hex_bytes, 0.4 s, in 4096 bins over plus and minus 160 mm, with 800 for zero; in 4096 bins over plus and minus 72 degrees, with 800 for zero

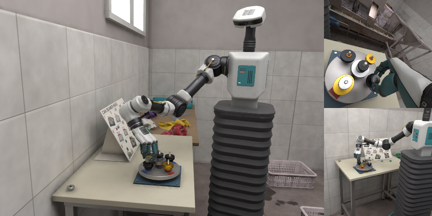R -50 426 1011, 0 100 0, 78 0 -62, 25, tips 15 26 124, 24 67 125, 6 66 126, -10 40 66, -22 39 59. Base. Camera 1379, 0 20 98, 100 -2 0

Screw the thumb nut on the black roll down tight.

7F98058237F8800662E9780C8657E47F07EA7F17FF7D97EB8017FA7DE8078017DA800800800
